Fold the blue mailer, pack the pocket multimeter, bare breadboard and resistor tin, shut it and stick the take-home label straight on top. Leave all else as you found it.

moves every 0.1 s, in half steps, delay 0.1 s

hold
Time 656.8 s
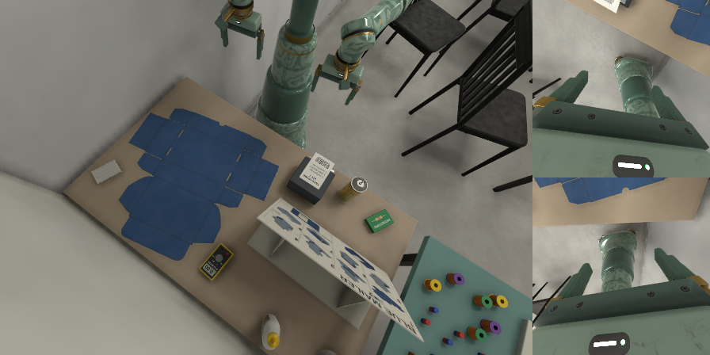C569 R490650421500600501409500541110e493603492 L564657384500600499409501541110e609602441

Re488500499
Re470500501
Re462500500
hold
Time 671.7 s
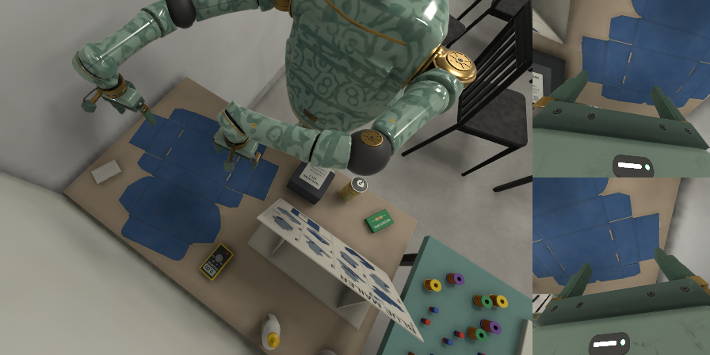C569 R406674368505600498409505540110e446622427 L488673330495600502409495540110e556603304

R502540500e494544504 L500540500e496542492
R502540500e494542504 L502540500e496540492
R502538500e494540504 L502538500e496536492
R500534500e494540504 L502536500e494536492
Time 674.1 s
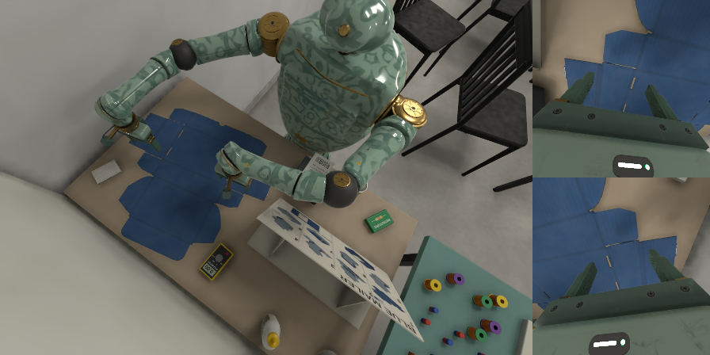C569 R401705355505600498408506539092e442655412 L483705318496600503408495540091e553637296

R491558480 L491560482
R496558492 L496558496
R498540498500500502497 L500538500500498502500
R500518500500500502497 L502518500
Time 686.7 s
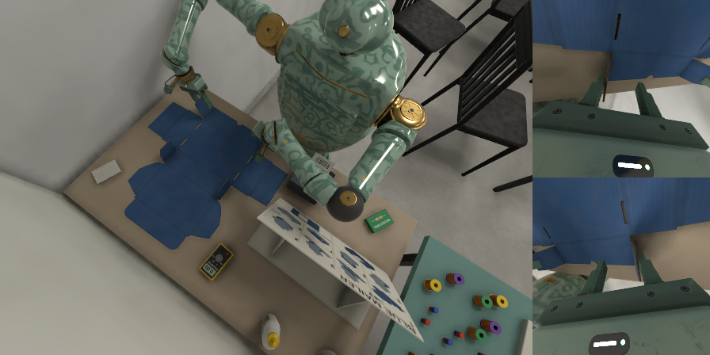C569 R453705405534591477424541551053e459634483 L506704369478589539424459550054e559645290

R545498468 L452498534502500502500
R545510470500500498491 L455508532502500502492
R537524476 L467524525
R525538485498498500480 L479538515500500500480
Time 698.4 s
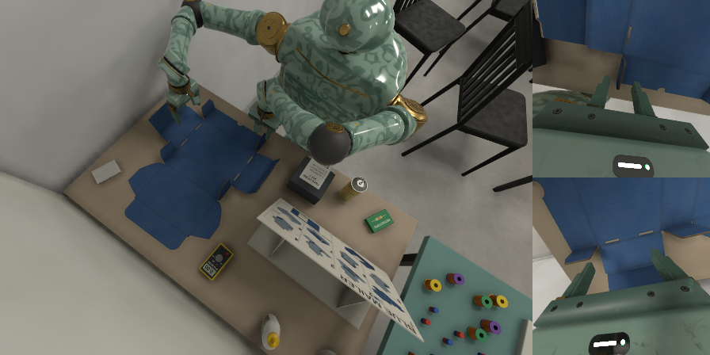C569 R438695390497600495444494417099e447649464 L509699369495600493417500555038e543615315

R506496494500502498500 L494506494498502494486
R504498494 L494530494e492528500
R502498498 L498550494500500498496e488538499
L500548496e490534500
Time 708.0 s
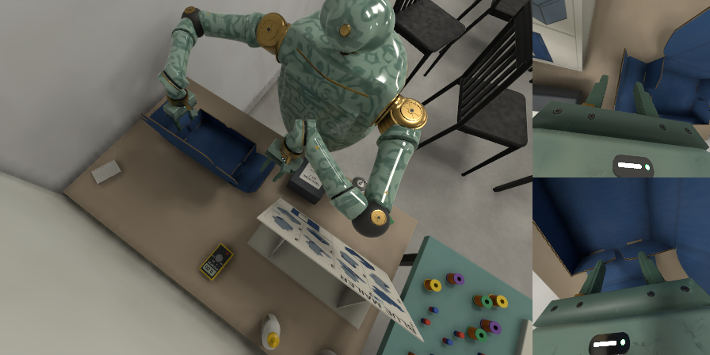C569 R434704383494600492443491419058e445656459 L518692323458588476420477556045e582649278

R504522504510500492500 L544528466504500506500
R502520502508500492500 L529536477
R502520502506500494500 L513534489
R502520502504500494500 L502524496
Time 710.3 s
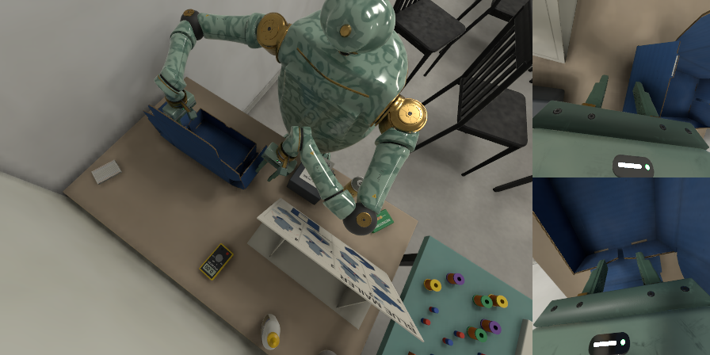C569 R435705384499600498443498418051e445656456 L509703331454586478420471553045e574662284

L450482534
L450490534
L450496534500502500497
L453502532
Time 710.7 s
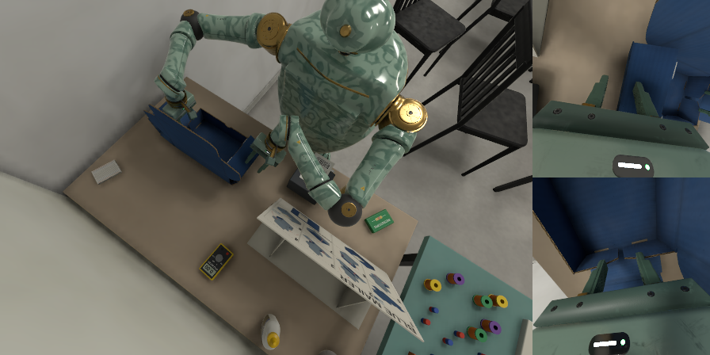C569 R435705384499600499443498418051e445656456 L499700338454586478421471553042e562659290

L457508530500500500495e469514531
L465512524
L473518519500500498494
L481528513496502492500
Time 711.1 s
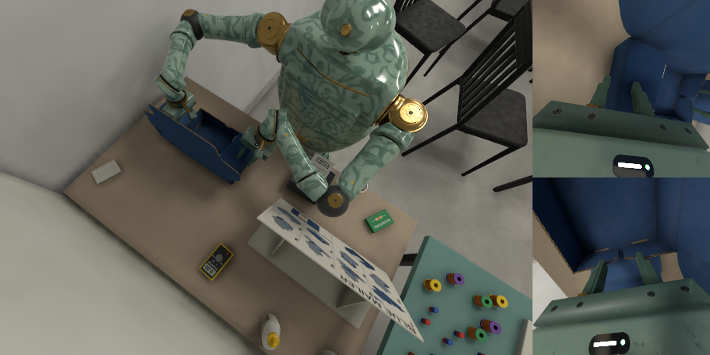C569 R435705384499600499443498418051e445656456 L492701343454586478420471553031e557661295

L490536508491502486500
L494540504485500479500
L498540500479500477497
L500540500477500479500
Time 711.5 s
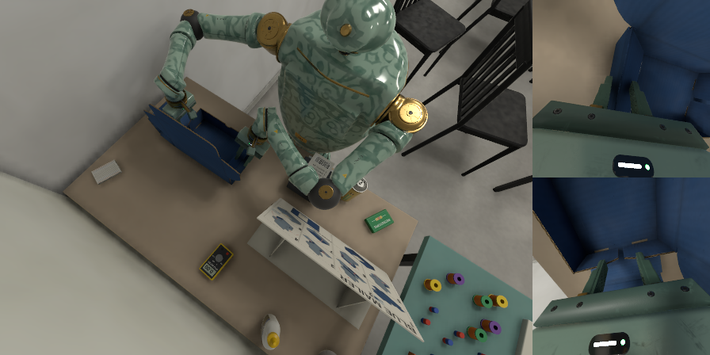C569 R435705384499600499443498418051e445656456 L490709344465588469418487555029e550660302

L500538498477500481488
L506534494479500477500
L512540491483500475500
L508540490491500482500
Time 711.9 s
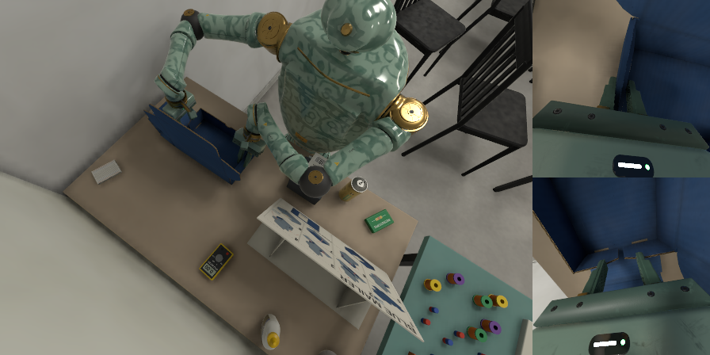C569 R435705384499600499443498418051e445656456 L492714343478587455417508556018e544657310

L506534492
L504530492500500496497
L504528492
L504522494
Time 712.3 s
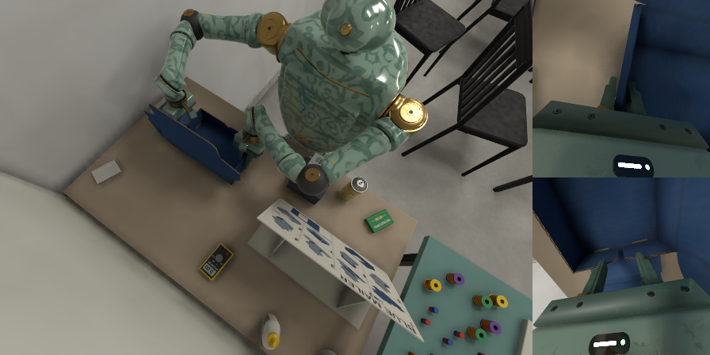C569 R435705384499600499443498418051e445656456 L492718343480587455418510556018e544659310

hold
hold
hold
hold
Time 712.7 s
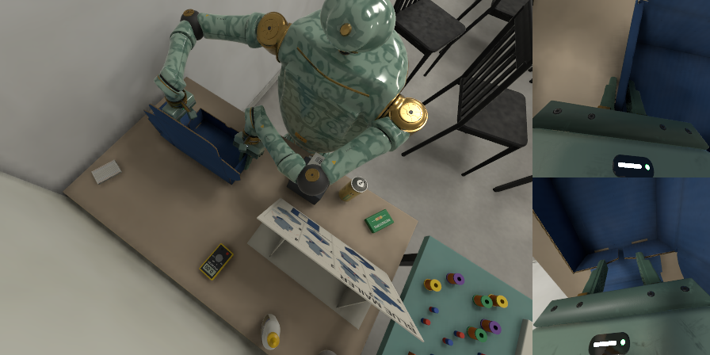C569 R435705384499600499443498418051e445656456 L492718343481587455418511556017e544660310

hold
hold
hold
hold
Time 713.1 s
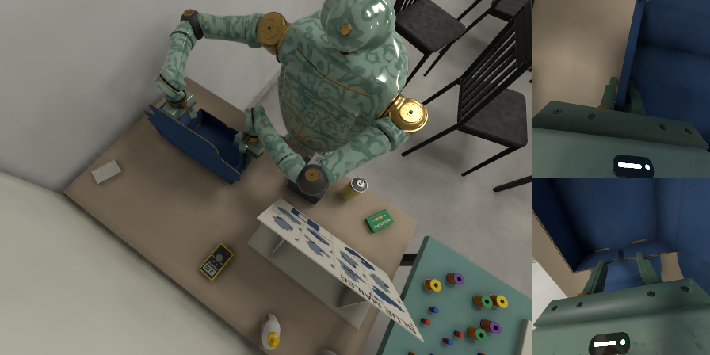C569 R435705384499600499443498418051e445656456 L492718343481587455418511556017e544660311

L500512494
hold
R502520502 L500518494498500500500
L502526492
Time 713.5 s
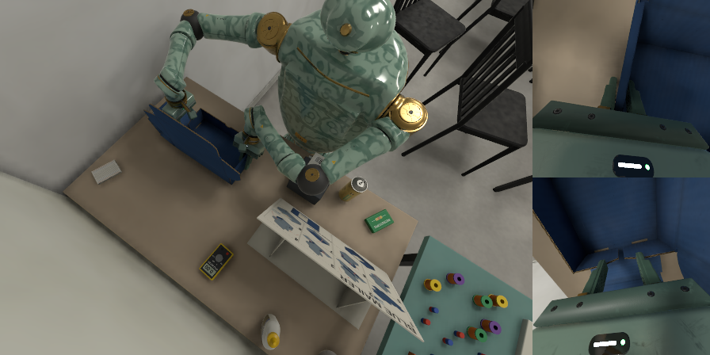C569 R435705384498600499443498418051e445656456 L492718343481587455418511556017e544660311

L502536492e510530500
L502544492
L500542492
L498540492
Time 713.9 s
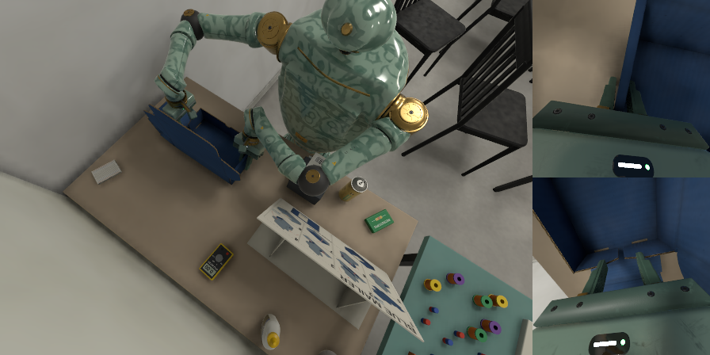C569 R435705384498600499443498418051e445656456 L493719343482588457418511556018e545662311

hold
hold
R500492506498512496500 L490504494504500510503
R500466508492526496497 L486474495515500515500
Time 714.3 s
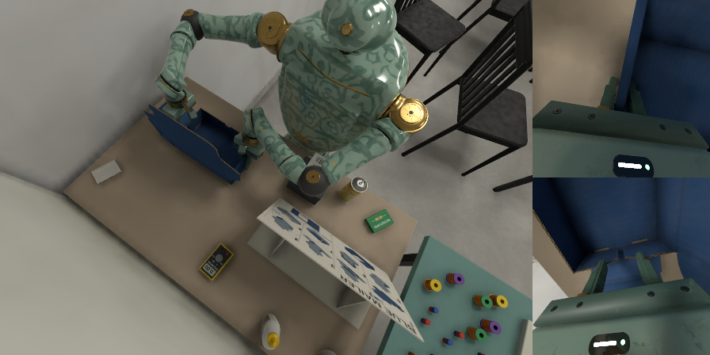C569 R435704385500600499441499419053e445656456 L493720344482590461417508556021e546662309

R497460512484552495500 L486460493528500503500
R501472516480574495500 L500462500539500484496
R499484520478584495500 L504474502535500478500
R495488518476584495500 L500484502523500483491
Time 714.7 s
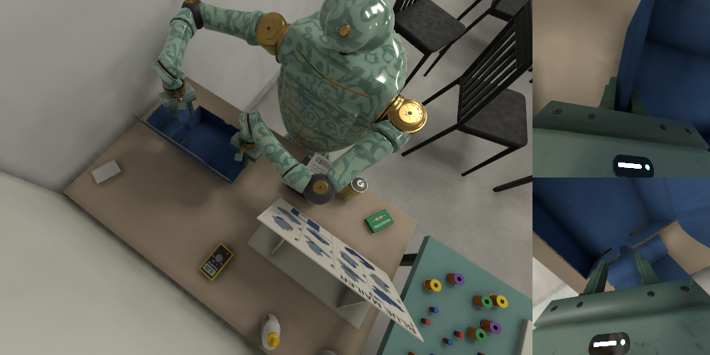C569 R435698388499599486410492457048e448648467 L491712344489598484417500556018e549660303

R497488518476584495500 L500496502510500492491
R499492520478584493500 L498500500506502500494
R499492520476584493500 L485500481504510502500e510520496
R497492518476584495497 L470498463504520504500
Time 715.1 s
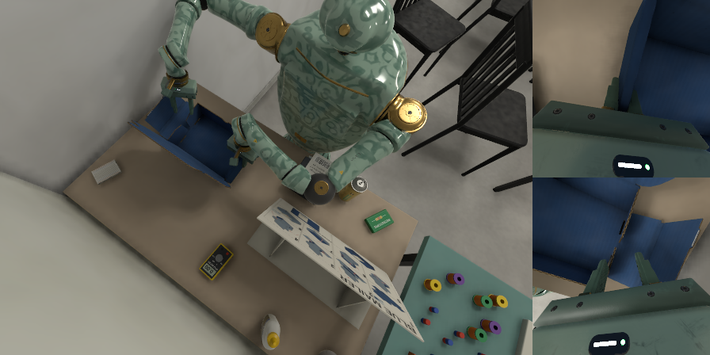C569 R434695392489596473402494519048e454638477 L490712342494599488419502559010e549661304

R497490518478586495500 L462498454504526504500
R497490518478586493500e525472527 L460498454502526504496
R497490520478584493500e521480521 L460500456502526504500
R495490524478580493500e521480519 L458502456500526504500
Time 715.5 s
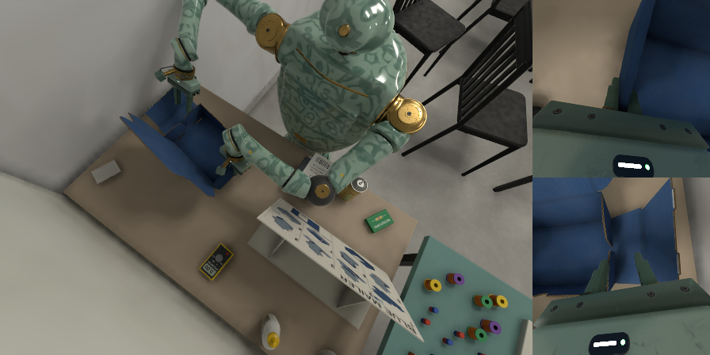C569 R433693395474591469432505573045e460631483 L482712332490599491433500574010e550664304

R488492538480562495500e533468525 L458500456500526502500
R479498557482544493500 L458500458500528502500
R469504577484522493500 L456500462500528502500
R464510586486506495500 L455500466498526502500
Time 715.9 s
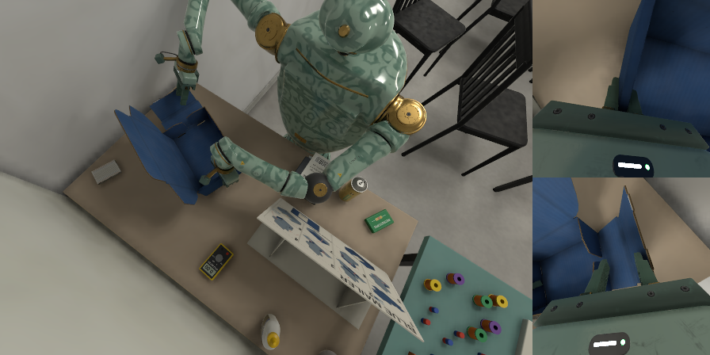C569 R430692404467589468460517590045e466625488 L474712324489599494447500585010e548664306

R464518586488500495500 L465500474498520502500
R469526573490500496500e539492522 L479500483500514502500
R480532543 L490500492
R493534518
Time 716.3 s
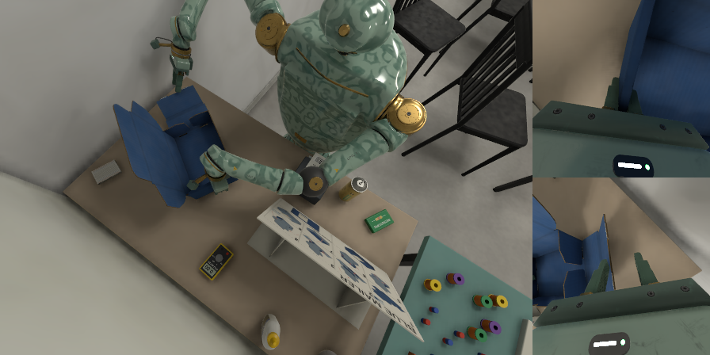C569 R422697421469587461461526588045e479619495 L467712319488599494459500591010e545663311

R500522504
R502508500 L500498502
hold
hold
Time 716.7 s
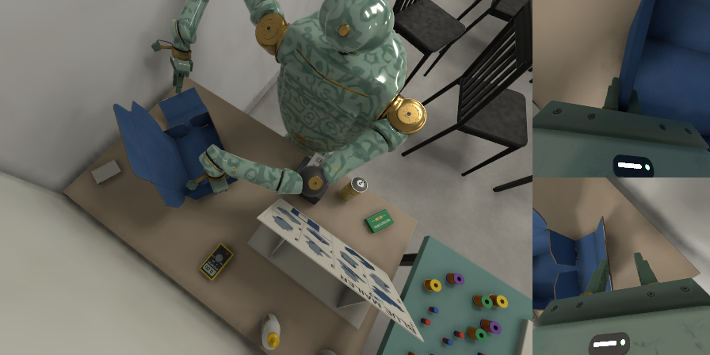C569 R422700422469587461461526589045e478619495 L467712319488599494459501591010e545662311

hold
hold
R502500498 L502498502
hold
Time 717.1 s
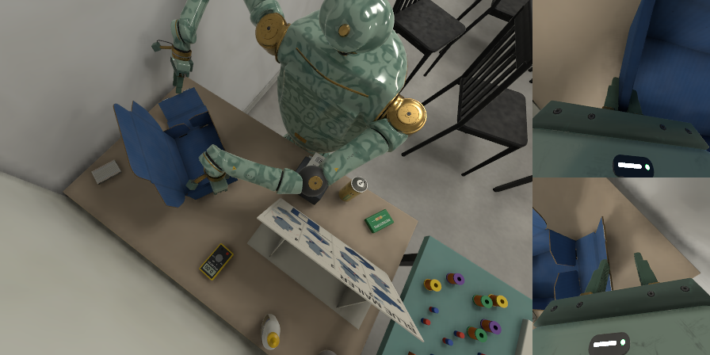C569 R422700422469587461461526589045e478619495 L467712319488599494459501591010e545662311

R500500498 L502498502
hold
hold
hold
R504494494 L502506502502500508500
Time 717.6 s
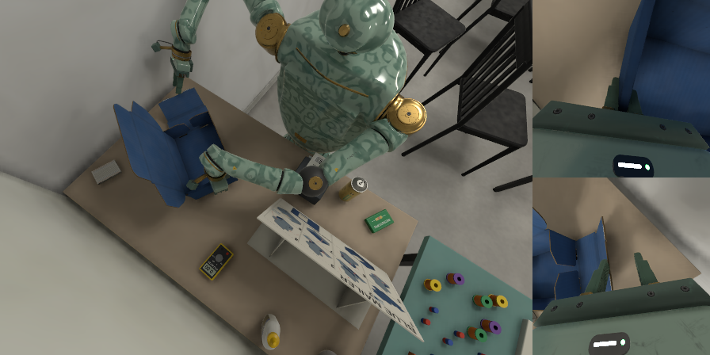C569 R422700422469587461461526589045e477619495 L467712319488599493459501591010e545662311

R507488486 L502514502497500514500
R509484486 L502518500497500516500
R506482492 L502518500497502516500
R502478500 L502520500495500514500
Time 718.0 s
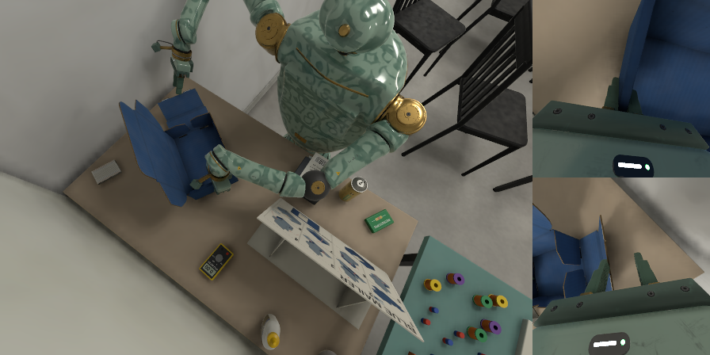C569 R423698419469587461461526589045e478619494 L468715319480597491459499591010e549667307

R500476504 L502518500495500514500
R498480504 L502514500496500510500
R500488502 L502508500498500506500
hold
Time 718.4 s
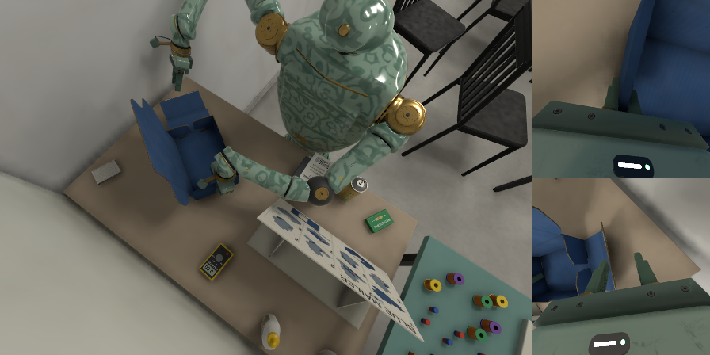C569 R423694420469587461461526589045e479617495 L468719319471595487459500591010e552671305

R500498500
L502502500500500500500
hold
hold
R496510504 L500502500500500500514
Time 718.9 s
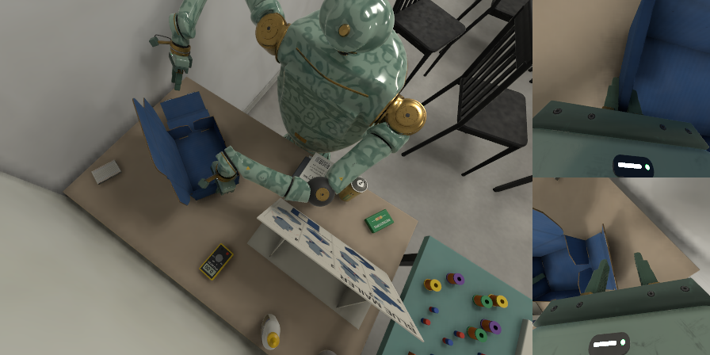C569 R423693420469587461461526589045e479617495 L468719319471595487459500591009e552671305

R492520508 L500502500498500502500
R490524510500498500500 L498498498490498508500
R490522510 L498492494481498513500
R490522510500498500500 L498488494475500515500
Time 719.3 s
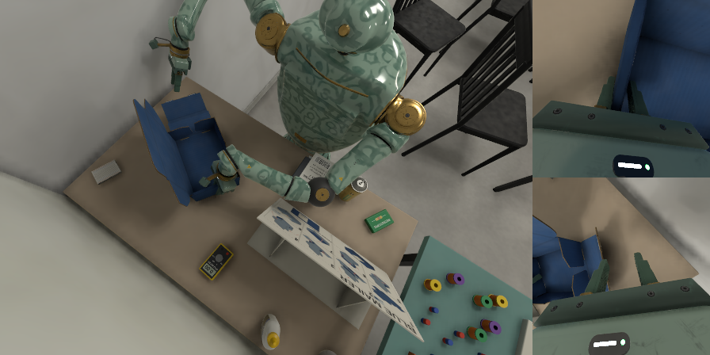C569 R421698421470587461461526588045e478618495 L468719319468593482458503591024e553671305

R490524508 L498488494475500515490
R490524508500498502500e492516500 L498498496486498509490
R490522510500498502500 L500508496494498504490
R494512506 L502514494
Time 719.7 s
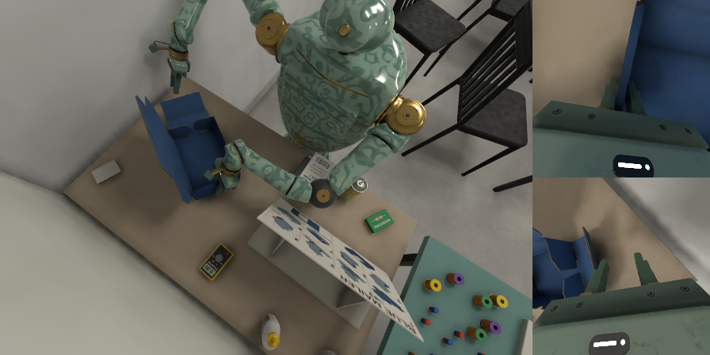C569 R419703423470587460459526588045e476621494 L467717318461587471457510590017e554672304

L502518494
hold
hold
hold
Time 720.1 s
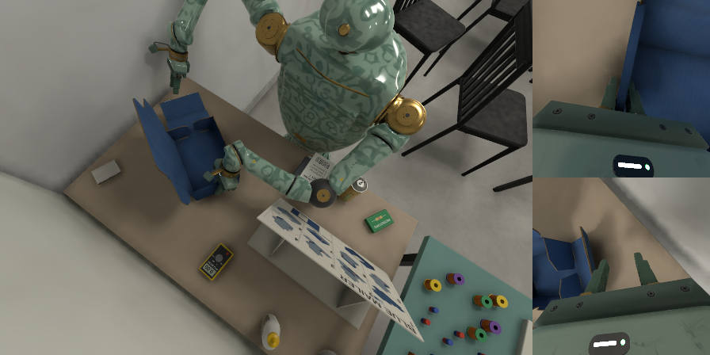C569 R418704423470587460459526587045e476622494 L467718318462588472458510590015e554672304

L500500500500500500500
hold
L500498498
L502498498496500502503
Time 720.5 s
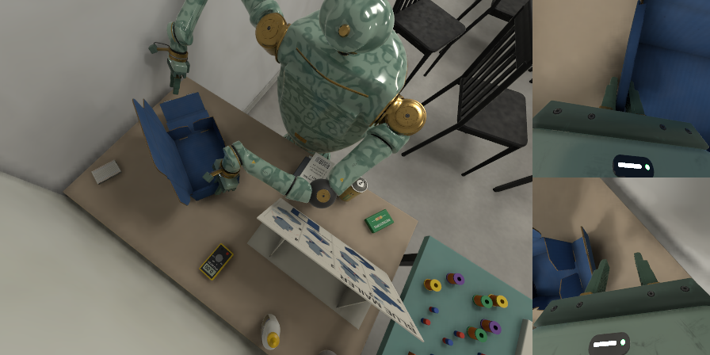C569 R418704423470587460459526587045e476622494 L467718318462589474458509590015e554672304

hold
hold
hold
L502508496494498502500
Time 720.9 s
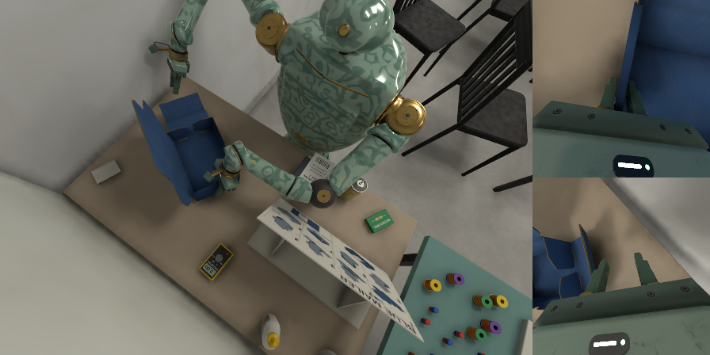C569 R418704423470587460459526587045e476622494 L467718318461588473458510590018e554672304

L502514492492498504500
L504520492492500502500
L504528494496500500503
L504536496
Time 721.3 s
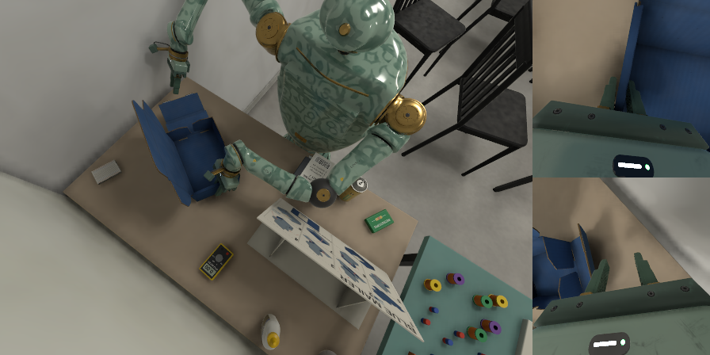C569 R418704424470587460459526587045e476622494 L467719317462587469458513590021e554672305

L502542494
L502544494
L500546494
L500546494
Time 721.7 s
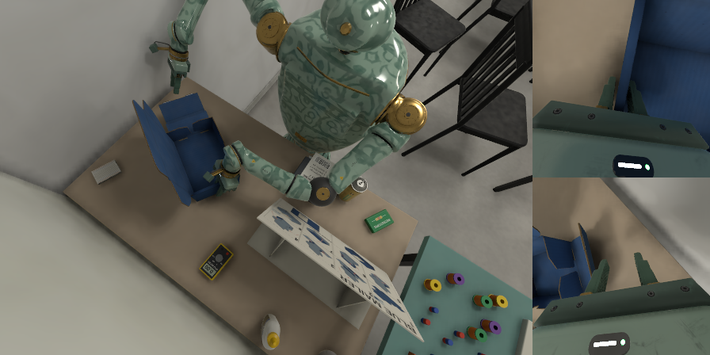C569 R418704424470587460459526587045e475622494 L468720317464588471458513590021e553673305

L498502496500500500500
hold
hold
R502498500
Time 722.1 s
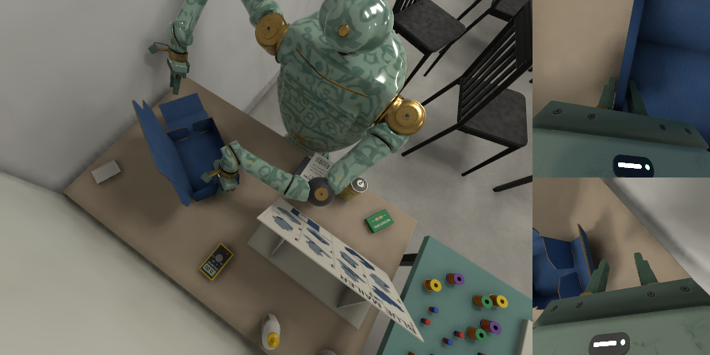C569 R418704423470587460459526587045e476622494 L468719317466590472458512590021e553672305

hold
L500506498
L500504498
L498502498
hold
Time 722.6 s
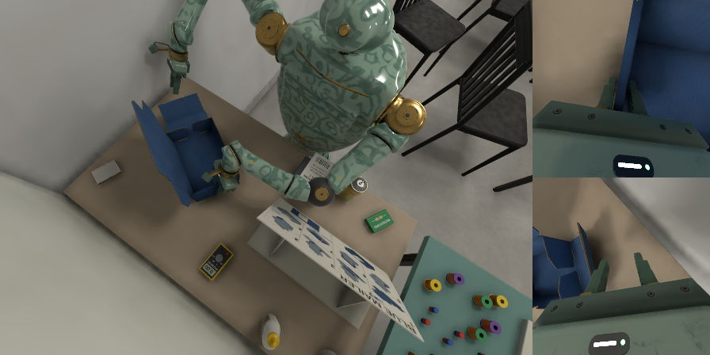C569 R418704423470587460459526587045e476622494 L467719317465589471458513590021e553672305

L498500500
hold
L500502498498500504500
L500506496498498508500
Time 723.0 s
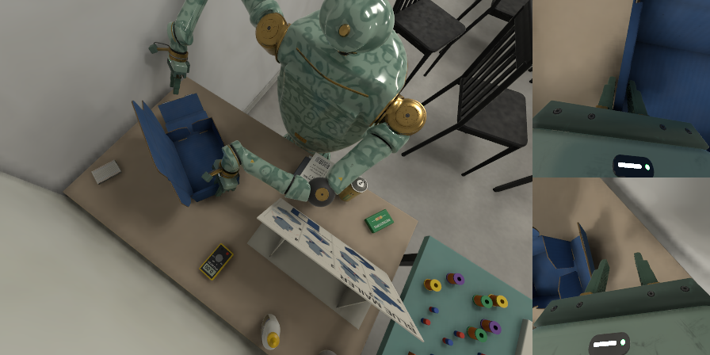C569 R418704423470587460459526587045e476622494 L467719317464589471458513590021e553672305

L502512494498496510500
L502520494498498508500
L504530496
L502538498498500504497
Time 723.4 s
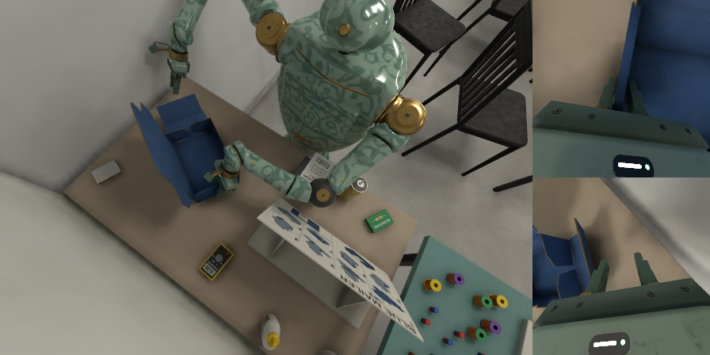C569 R418704424470587460459526587045e476622494 L467719316461587469456512589021e554673305

L502544500
hold
L502540498496500506496
L502540498496502506509
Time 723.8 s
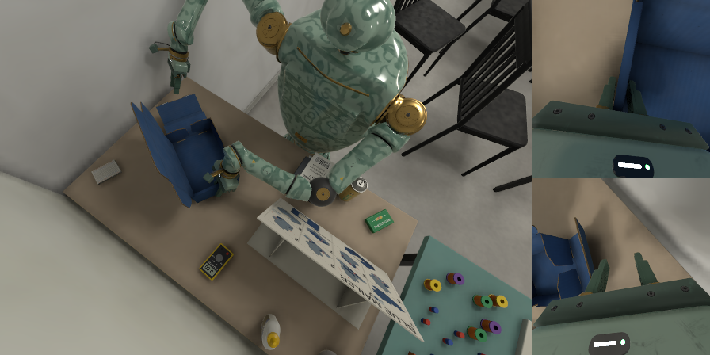C569 R418704424470587460459526587045e475622494 L467719317462588470456511589020e554673305

hold
hold
hold
L500548494
L500556492
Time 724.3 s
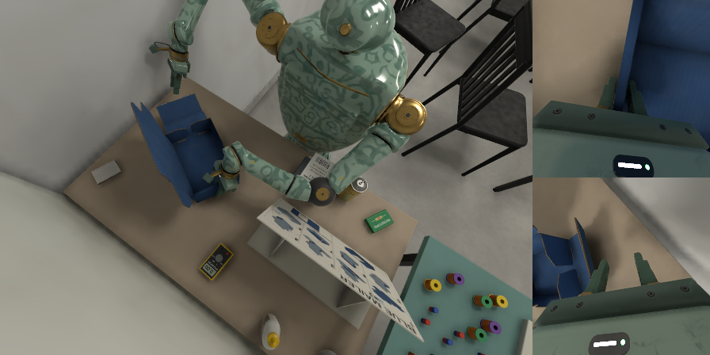C569 R418704424470587460459526587045e475622494 L467720317463588471456512589021e553673306

L498502498500500500500
L496502498
hold
hold
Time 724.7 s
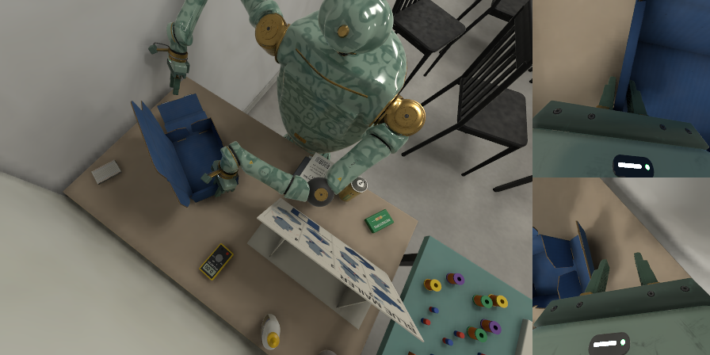C569 R418704423470587460459526587045e476622494 L467719317465589471456512589020e553673306

hold
L502504502500500502506
L500498504
L500498504
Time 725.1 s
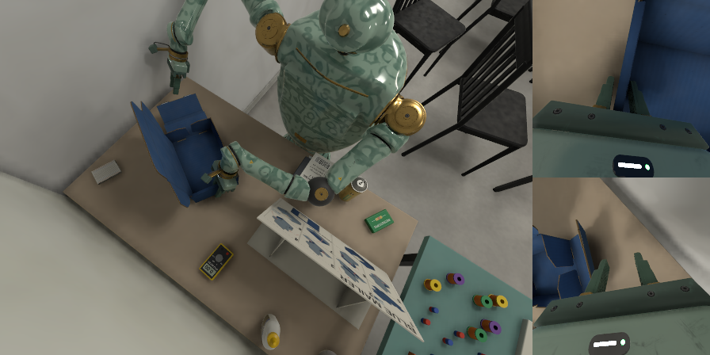C569 R418704423470587460459526587045e476622494 L467719317465589471456511589026e553673306

hold
hold
hold
L500498498496500504488
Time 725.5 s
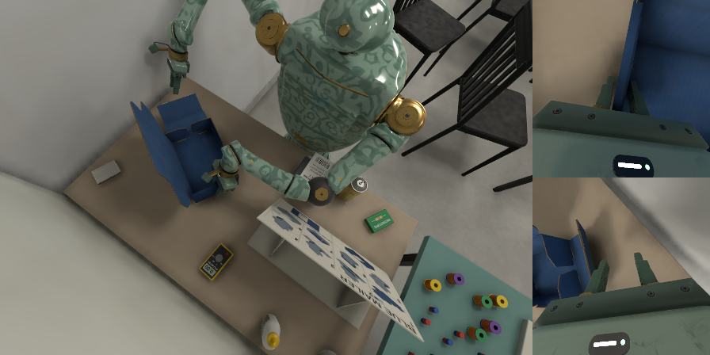C569 R418704423470587460459526587045e476622494 L467718317464589471456511589026e553673306

L500496496494500508500
L500502494496500508496
L500510494496500504500
L500520494
